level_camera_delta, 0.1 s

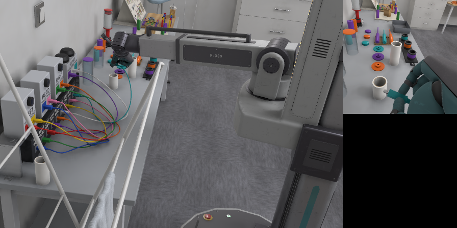R -188 706 1699, -42 87 25, 52 0 86, 0, tips 18 37 104, 19 57 103, 7 32 71, -8 28 65, -17 31 56. Base. Camera 874, 5 48 88, 99 -10 0

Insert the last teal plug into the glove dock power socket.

R478486487495482502500t502516489i503486490m500500501r500500500l501499501 B500500500
